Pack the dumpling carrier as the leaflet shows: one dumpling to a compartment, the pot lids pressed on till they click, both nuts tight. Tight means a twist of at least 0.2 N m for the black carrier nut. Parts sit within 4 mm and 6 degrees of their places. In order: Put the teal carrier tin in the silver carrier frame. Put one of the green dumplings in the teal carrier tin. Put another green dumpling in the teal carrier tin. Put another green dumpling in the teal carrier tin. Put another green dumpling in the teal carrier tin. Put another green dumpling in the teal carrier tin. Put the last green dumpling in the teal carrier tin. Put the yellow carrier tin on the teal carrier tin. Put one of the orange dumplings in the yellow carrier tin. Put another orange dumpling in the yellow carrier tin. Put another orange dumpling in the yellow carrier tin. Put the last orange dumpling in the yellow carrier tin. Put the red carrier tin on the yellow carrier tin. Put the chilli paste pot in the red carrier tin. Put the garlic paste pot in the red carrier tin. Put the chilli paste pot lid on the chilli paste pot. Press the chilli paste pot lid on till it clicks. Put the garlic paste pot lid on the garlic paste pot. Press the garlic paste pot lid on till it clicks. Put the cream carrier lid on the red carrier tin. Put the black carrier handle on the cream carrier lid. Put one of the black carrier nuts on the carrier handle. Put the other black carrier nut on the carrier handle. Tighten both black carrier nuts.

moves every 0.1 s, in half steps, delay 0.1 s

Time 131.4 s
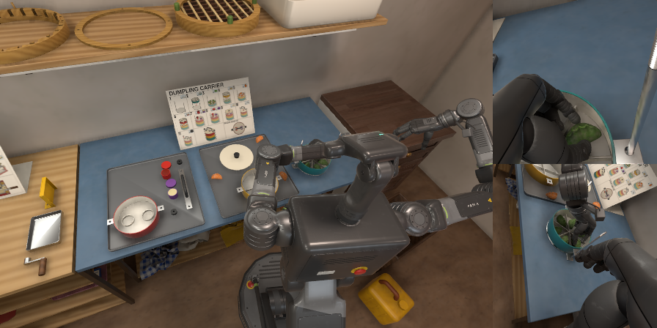C551 R677680424500600500403500525096t515488623i521606624m504606625r487607622l472604602e709662352 L605737461533591524558500419011t515471624i515434625m507456574r490460566l478461559e529686403

Lt500497500i500503500
Lt500497500i500503500
Lt500497500i500504500
hold
Lt500499500i500501500
Li500501499m500500498r500499498l501500499
Lt500497499i500503499l501500498
Lm500500497r500500498
Lr500500498l500499498
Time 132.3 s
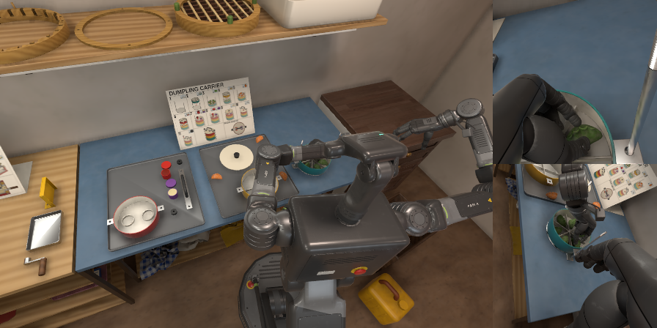C551 R677680424500600500403500525096t515488623i521606624m504606625r487607622l472604602e709662352 L605737461533591524558500419005t515467624i515438625m507456573r490459565l479461558e529686403

hold
hold
L500498496500484500500
L500498494500472500500
L500498494500476500500
hold
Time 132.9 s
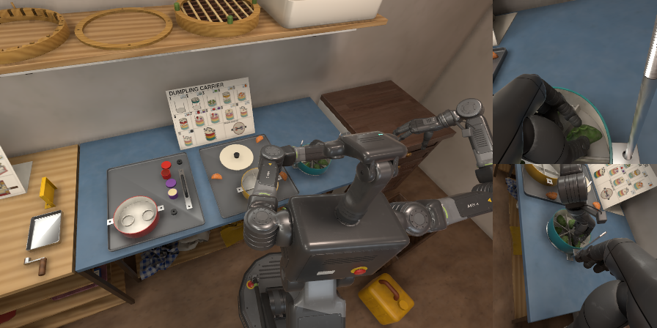C551 R677680424500600500403500525096t515488623i521606624m504606625r487607622l472604602e709662352 L606737460530591527567500426005t515467624i515439625m507456571r490459563l479460557e533686402

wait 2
L498498498
Lt500498500i500501500
Lt500499500
Lt500501500i500499500
Lt500502500i500499500
Lt500503500i500498500
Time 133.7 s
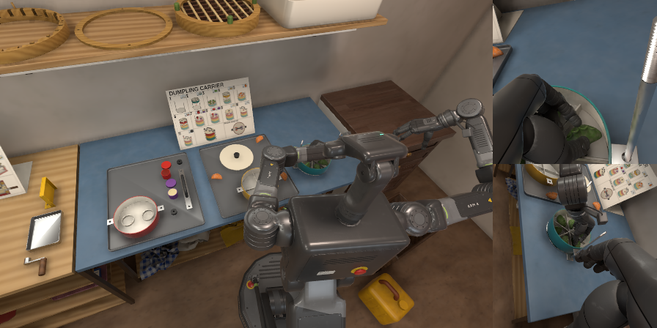C551 R677680424500600500403500525096t515488623i521606624m504606625r487607622l472604602e709662352 L605737460529591528569500427006t515468624i515438625m507456571r490459563l479460557e534686402

Li500498500
hold
Lm500500501r500500501l500500501
Lt500501500m500500502r500500502
Li499499500l500500502
Lm499500502r500500502
Lt500501500i500499500
Ll500501501
Lm500500501
L498488498
L498470498l501500500
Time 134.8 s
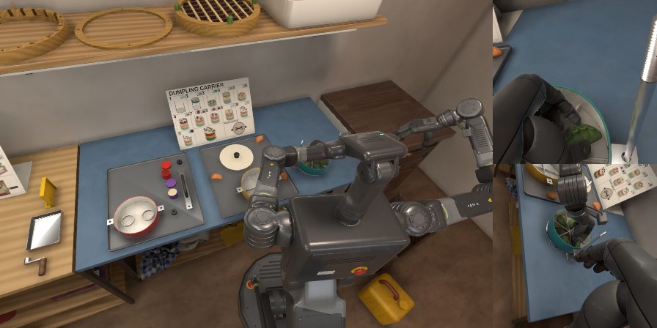C551 R677680424500600500403500525096t515488623i521606624m504606625r487607622l472604602e709662352 L606737460529591528569500427011t515471624i515435625m506456574r490460566l478461559e534686402

L498454498
L496444498e500468506
L495442488e493466508
L490440475
L488456471
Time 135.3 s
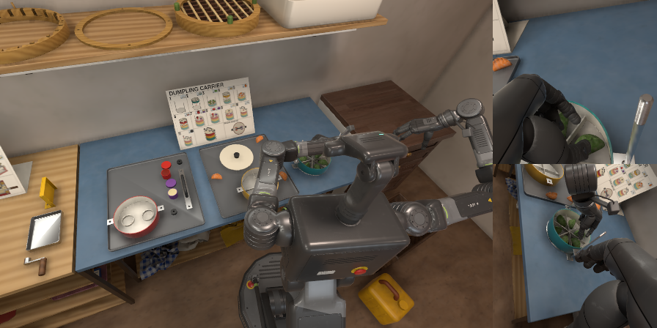C551 R677680424500600500403500525096t515488623i521606624m504606625r487607622l472604602e709662352 L605726459529591528569500427011t515471624i515435625m506456574r490460566l479461559e533681403

L491474481
hold
hold
hold
L498470498
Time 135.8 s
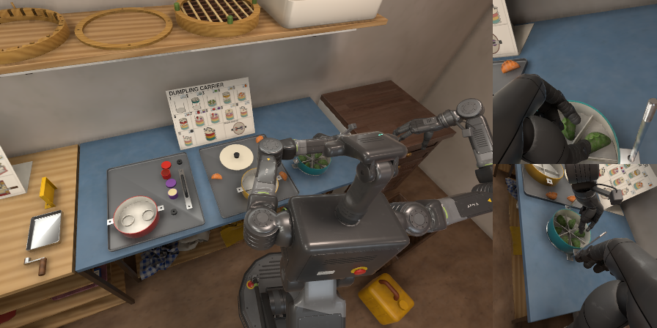C551 R677680424500600500403500525096t515488623i521606624m504606625r487607622l472604602e709662352 L604722456529591528569500427011t515471624i515435625m506456574r490460566l479461559e531679404

L496438498e504466502
L496404498e502428504
L498388498e506402502
L498380498e508394497
L500382498e511396489
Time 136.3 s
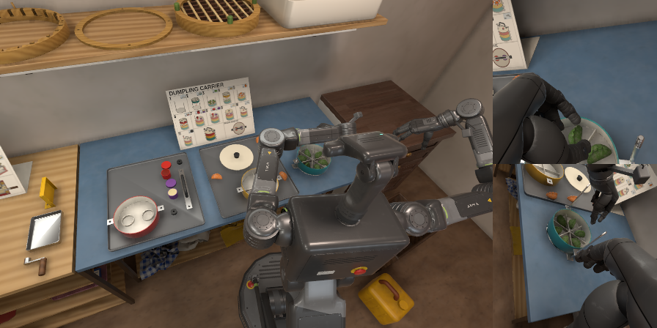C551 R677680424500600500403500525096t515488623i521606624m504606625r487607622l472604602e709662352 L604703456529591528569500427011t515471624i515435625m506456574r490460566l479461559e530667404

L498398496e511416487
L498422496e511438487
L498454498e507462492
hold
hold
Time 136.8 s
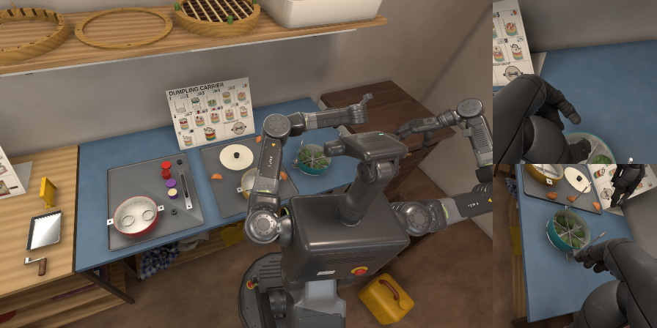C551 R677680424500600500403500525096t515488623i521606624m504606625r487607622l472604602e709662352 L604684456529591528569500427011t515471624i515435625m506456574r490460566l479461559e531648402

hold
hold
Lt500502501i500498501m500500501
Lt500510502i500488502m499499510
Lt500524502i501475502m498488533
Lt500533500i504468499m499459547
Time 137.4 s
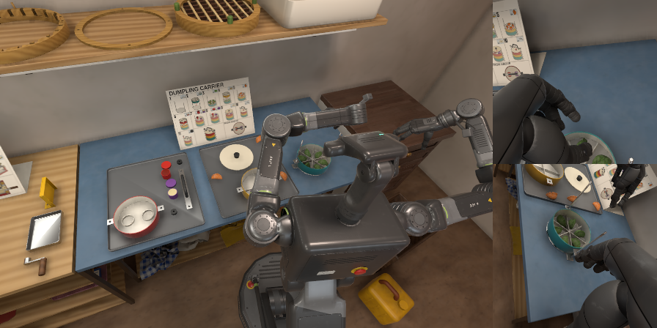C551 R677680424500600500403500525096t515488623i521606624m504606625r487607622l472604602e709662352 L604685456529591528569500427021t515477626i516427627m506456581r490460566l479461559e531648402

Lt500530497i508473497m499446538
Lm502452516
Li504494498m502473502
hold
hold
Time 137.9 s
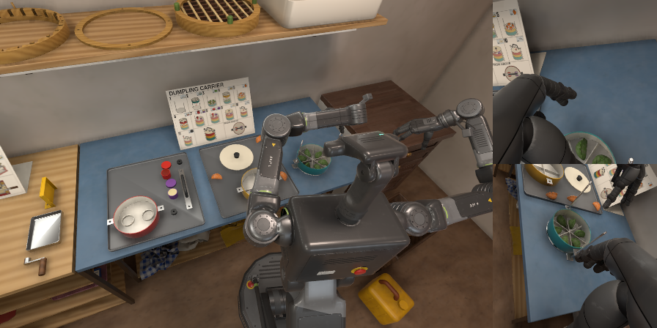C551 R677680424500600500403500525096t515488623i521606624m504606625r487607622l472604602e709662352 L604685456529591528569500427096t514511623i523397625m506396626r490460566l479461559e531648402

hold
L473510484498510504500t500491501i500504500m500505500
L446524468496522506500t500485501i500509500m500511500
L413540452493536510500t500486501i501508500m500511500
L398548442491544511500t500488500i501505499m500511500e366514500
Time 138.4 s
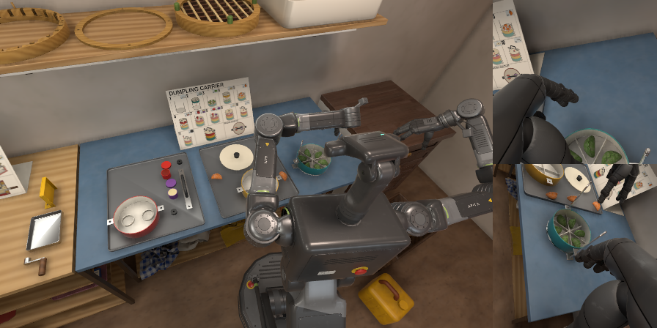C551 R677680424500600500403500525096t515488623i521606624m504606625r487607622l472604602e709662352 L598688452529593524562501421082t515500624i523406627m506402626r490460566l479461559e525649403

Re502504498 L388554436491548515500t500488500i500507499m500511500
L389556434491548515500t500487500i500509500m500512500
L389560434493548518500t500488500i500509500m500512500
L390556436495548518500t500492500i500510500m500512500e369520454
L389556434497550518500t500498500i500510500m500506500
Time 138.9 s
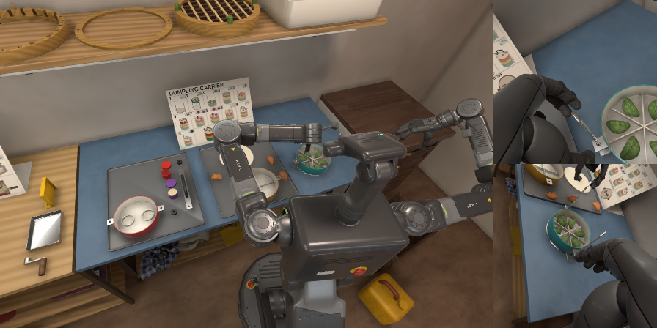C551 R677680424500600500403500525096t515488623i521606624m504606625r487607622l472604602e709662352 L571702437523597507526501403049t515482625i524417626m506420626r490460566l479461559e491655400

L391556432497550518500t500498500i500505500m500505500
L389558432499550518500t500501500m500502500
L391558432499548518500t500498499i500501499m500503499r500500499l500500499e390524408
L393556434501546518500t500499500i500503500m500501500r500500501l500500501e395522396
L396554436503546516500t500498500i500503500m500502500r500500499l500500499e408522387
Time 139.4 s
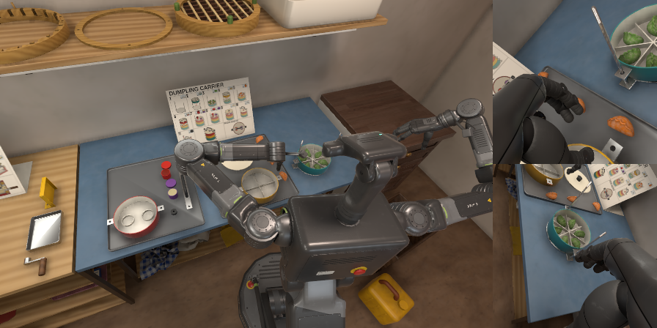C551 R677680424500600500403500525096t515488623i521606624m504606625r487607622l472604602e709662352 L544717420509600499484500401039t515480624i524425625m506427625r490460565l479461559e461661381

L414544446503538514500i500502500m500501500
L433534457503530510500t501500500m501500500r500500501l500500501
L464518477t500501500m500499500r500500501l500500501
L485508491500506502500i500499500
L498500500
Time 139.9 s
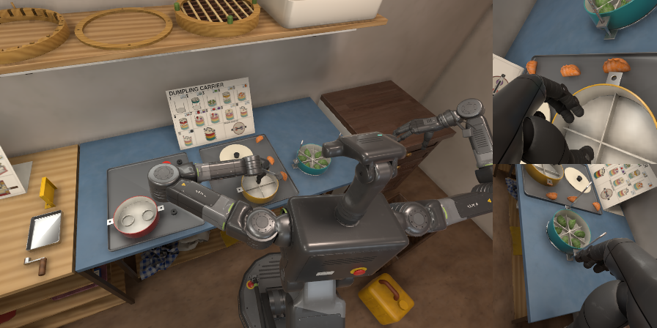C551 R677679424500600500403500525096t515488623i521606624m504606625r487607622l472604602e709662352 L528725410500600501460501408037t515479624i524428625m506427625r490460566l479461560e444665359

hold
hold
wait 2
L498500502
hold
hold
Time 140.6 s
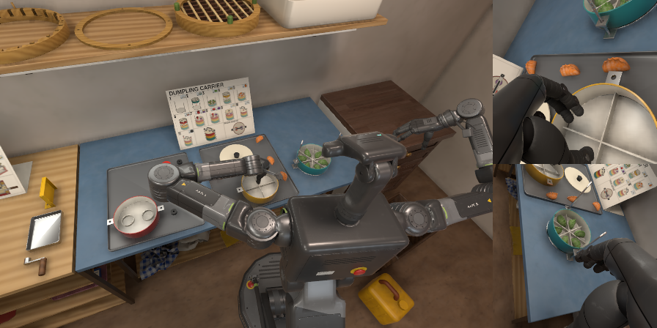C551 R677680424500600500403500525096t515488623i521606624m504606625r487607622l472604602e709662352 L528725410500600500460500408038t515480624i524427625m506427625r490460566l478461560e444665359

hold
L498522500
L498546500
L498562498
L498562500
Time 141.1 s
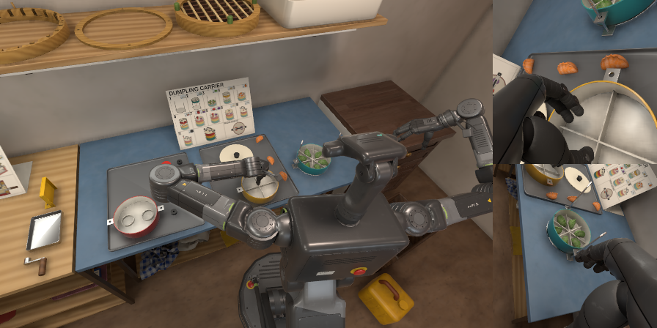C551 R677680424500600500403500525096t515488623i521606624m504606625r487607622l472604602e709662352 L528729410500600500460500408038t515480624i524427625m506427625r490460566l478461560e444668359

L498552500
L498538498
L498520498
Le502500502
hold
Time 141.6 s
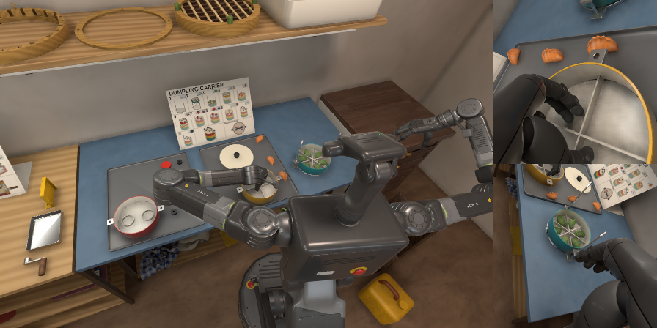C551 R677680424500600500403500525096t515488623i521606624m504606625r487607622l472604602e709662352 L528741410500600500460500408038t515480624i524427625m506427625r490460566l478461560e445674360

hold
hold
Lt500495500i500505500m500505500
hold
Lt500495500i500505500m500505500
Lt500496500i500505500m500505500
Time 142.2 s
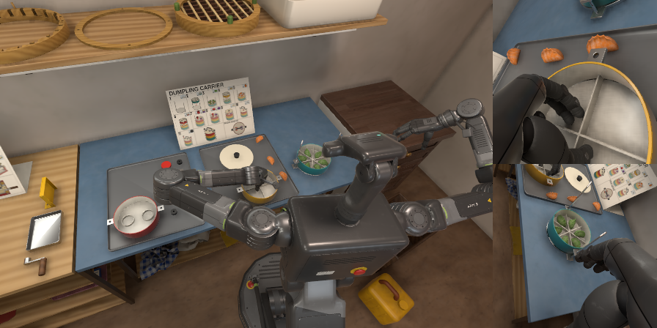C551 R677680424500600500403500525096t515488623i521606624m504606625r487607622l472604602e709662352 L528741410500600500460500408031t515476624i524431626m506431625r490460566l478461560e445673361

Lt500496500i500505500m500505500
Lt500496500i500506500m500505500
Lt500496500i500506500m500505500
Lt500496500i500506500m500506500
Lt500500499i500501500m500501500
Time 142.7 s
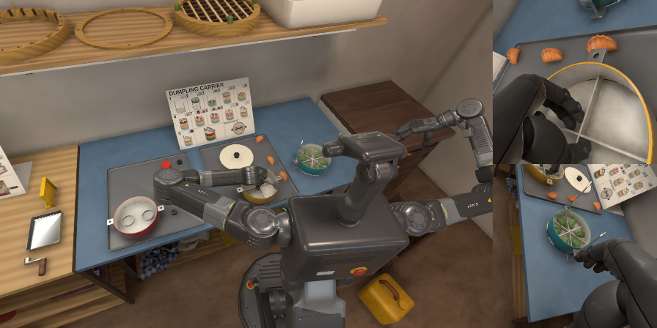C551 R677680424500600500403500525096t515488623i521606624m504606625r487607622l472604602e709662352 L528741410500600500460500408018t515471624i524438626m506438626r490460566l478461560e445673361

Lt500493498i499503498m500503498r500500499l500500499
Lt501486496i499506498m500505497r500500497l501500497
Lt502482495i499508497m500507496
Lr500500497l501499497
Li499508497m499508497r500500497l501500498
Ll500500498
